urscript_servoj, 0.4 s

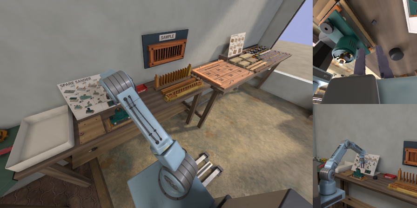R joints -17 48 -14 74 -7 70 -87, 671 97 123, 0 0 -100, 93 -37 0, 21. Torso joints 523. Base. Camera 10 141 682, 61 -38 -70, -53 -85 0
servoj([-0.2917, 0.8324, -0.2481, 1.2995, -0.1207, 1.2213, -1.5176])
rq_move(181)
set_torso([0.523])
set_base([0.000, 0.000, 0.0000])

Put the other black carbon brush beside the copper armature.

servoj([-0.2042, 0.9092, -0.1192, 1.2319, -0.2088, 1.1880, -1.9593])
